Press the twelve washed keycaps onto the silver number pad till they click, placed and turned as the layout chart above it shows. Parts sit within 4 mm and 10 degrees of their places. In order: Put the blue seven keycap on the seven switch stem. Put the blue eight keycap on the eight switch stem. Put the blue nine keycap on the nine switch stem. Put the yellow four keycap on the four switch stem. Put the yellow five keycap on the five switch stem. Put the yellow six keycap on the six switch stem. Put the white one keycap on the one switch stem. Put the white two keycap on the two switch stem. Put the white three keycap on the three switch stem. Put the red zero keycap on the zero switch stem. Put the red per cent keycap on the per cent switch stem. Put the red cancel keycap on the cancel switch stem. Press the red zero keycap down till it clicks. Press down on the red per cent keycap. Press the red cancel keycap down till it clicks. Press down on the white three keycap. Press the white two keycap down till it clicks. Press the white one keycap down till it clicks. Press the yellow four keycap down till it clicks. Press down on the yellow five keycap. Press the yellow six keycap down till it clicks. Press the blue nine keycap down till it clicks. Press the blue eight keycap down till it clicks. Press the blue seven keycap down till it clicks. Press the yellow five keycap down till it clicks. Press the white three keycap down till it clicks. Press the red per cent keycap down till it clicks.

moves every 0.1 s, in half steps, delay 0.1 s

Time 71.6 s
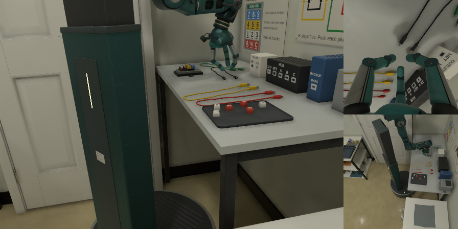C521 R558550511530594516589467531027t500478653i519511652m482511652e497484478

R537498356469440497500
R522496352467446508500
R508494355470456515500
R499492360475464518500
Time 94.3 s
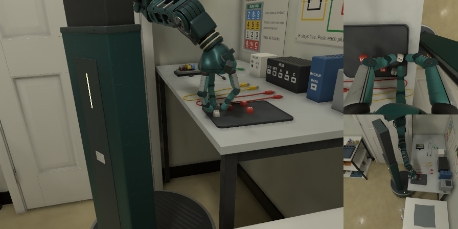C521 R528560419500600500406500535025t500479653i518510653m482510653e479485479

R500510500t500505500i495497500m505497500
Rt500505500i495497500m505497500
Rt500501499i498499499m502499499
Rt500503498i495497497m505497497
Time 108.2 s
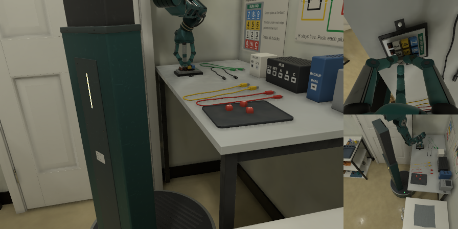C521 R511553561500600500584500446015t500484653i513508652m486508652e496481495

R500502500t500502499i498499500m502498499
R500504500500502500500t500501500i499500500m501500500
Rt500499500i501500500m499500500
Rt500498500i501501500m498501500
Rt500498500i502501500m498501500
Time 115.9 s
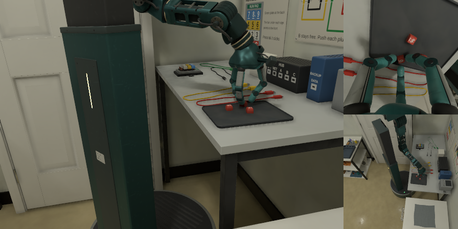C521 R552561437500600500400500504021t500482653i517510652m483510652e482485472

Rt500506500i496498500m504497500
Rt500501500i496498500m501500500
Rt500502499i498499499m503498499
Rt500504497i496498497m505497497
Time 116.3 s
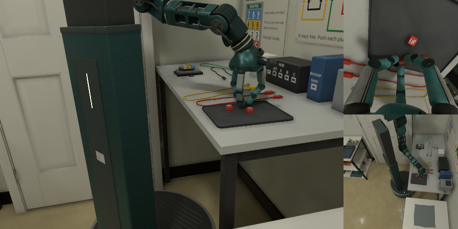C521 R552562437500600500400500503016t500485653i515509653m485509653e482485472

hold
R500498500i497498498
R500484500
R500466500
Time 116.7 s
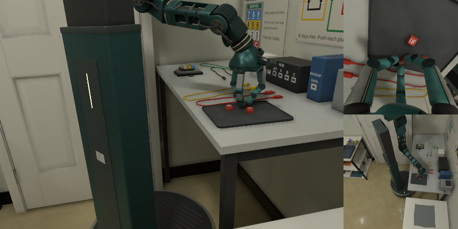C521 R552561437500600500400500504015t500486652i515508652m486508652e481485473

R498450502500498500500
R497446509500494500500
R493452521500482500500
R486464537500468500500
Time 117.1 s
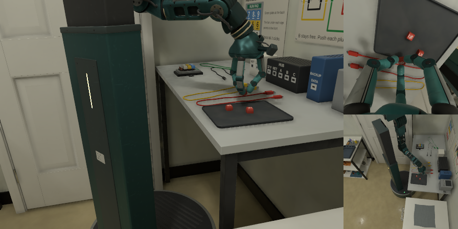C521 R552551439500600500400500498015t500486652i515508652m486508652e479485474

R478480561500450500500
R471492580500436502500
R462500602500424502500
R456500615502418500500
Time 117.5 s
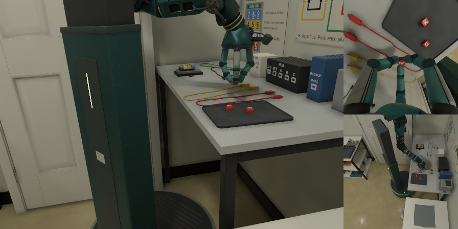C521 R546548454500600499410499457015t500486652i515509652m486508652e472484477

R454500623502414500500
R455500627502414500500
R455502629502414502500
R453502628502414502500
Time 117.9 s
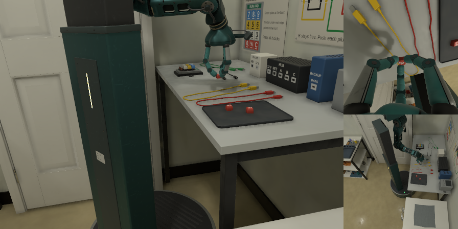C521 R537548480500600499451499413015t500486652i515509652m486508652e463483474

R453500628502414502500
R453500630502414502500
R455500629502414502500
R453500630504414501500
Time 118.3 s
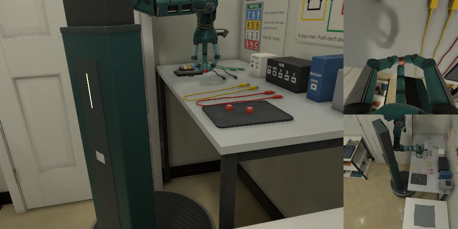C521 R527548506500600498510498401015t500486652i515508652m486508652e467484465

R453500630504414501500
R453500632502414502500
R455500631502420502500
R455500631503428504500
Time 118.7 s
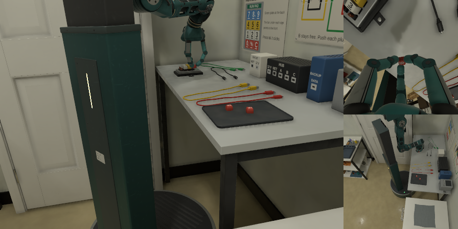C521 R517548532501600499564499423015t500486652i515509652m486508652e483485471

R455500629501442504500
R456500625500456502500
R460502612502474502500
R466506597502488502500
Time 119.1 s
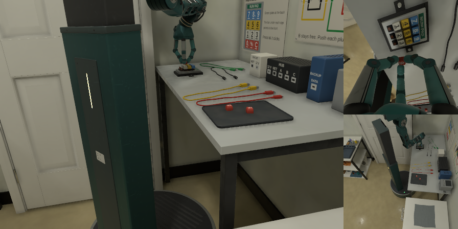C521 R508548557501600499586499449015t500486652i515508652m486508652e493483490

R474512573
R482514552
R491512530
R496508515
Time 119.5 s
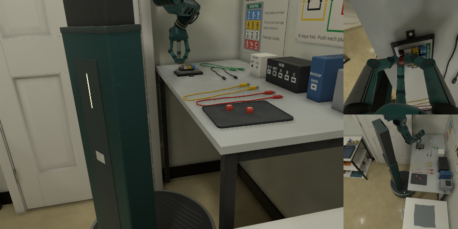C521 R504551569500600499586500450015t500486652i515508652m486508652e495480500

R499508506
R498508502
R500508500
hold
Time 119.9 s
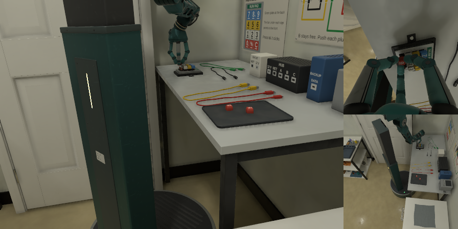C521 R504552569500600500586500450015t500486652i515508652m486508652e495479501

R502504500
R500502500
hold
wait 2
R502500500500498500500
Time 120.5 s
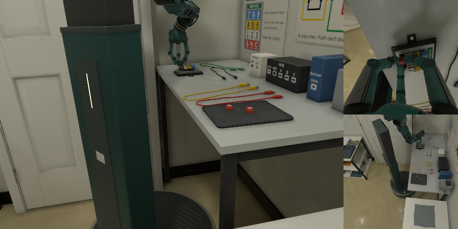C521 R504553569500600500586500449015t500486652i515508652m486508652e495479501

Rt500502499i498498499m503498498
R502502500500498500500t500501500i499499500m501499500
R500504500t500499500i501500500m499500500
Rt500499500i501501500m499501500
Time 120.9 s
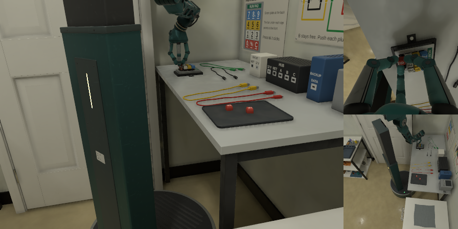C521 R504553569500600500587500451017t500485653i515509652m485509653e495479501

Rt500498500i502501500m498501500
Rt500498500i502501500
Ri502501500
R500494500t500497500i505503500m498501500
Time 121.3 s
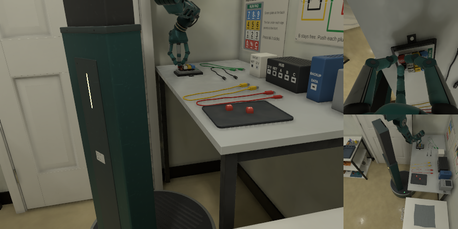C521 R504553569500600500587500451020t500482653i516509652m483510653e495479502

R502486498
R503478493
R506478485t500498500i500500501m499501500
R509480470
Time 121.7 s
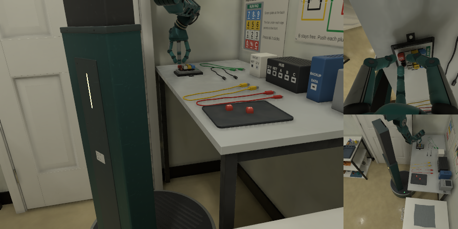C521 R505550568500600500587500451027t500480653i521512652m482510653e495480499

R514486453
R523492431500506500500t500499500
R530498412500512500500
R537500392500524500500
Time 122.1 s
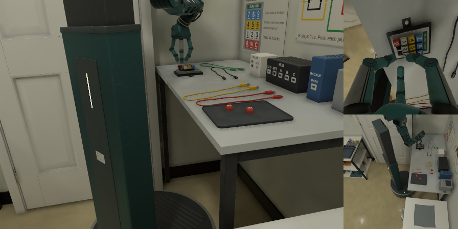C521 R509548555500600501585500447027t500478653i519511653m481511653e492483488

R539500382498536500500
R542500373498554500500
R541502371498566498500
R541502371498576498500
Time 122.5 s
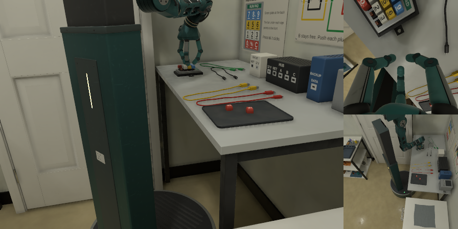C521 R517548530499600501562501421027t500478653i519511653m481511653e481485470

R543502373498582498500
R543502373498584498500
R543502371498584498500
R545500371498586498500
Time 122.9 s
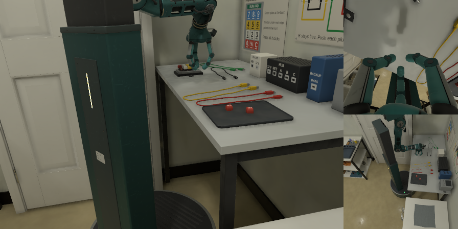C521 R526548504499600501509501400027t500478653i519511653m481511653e465483466

R545500371498586498500
R545502371496584499500
R545502371496584499500
R545502371496584501500
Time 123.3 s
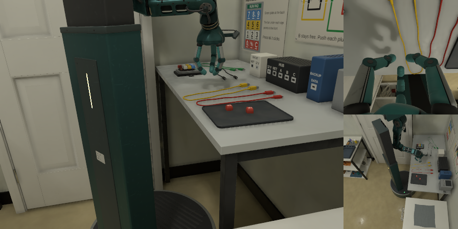C521 R534548477500600501451501413027t500478653i519511653m481511653e462483476

R547502368496586501500
R546502366496586501500
R545500369496584499500
R543500373498584500500
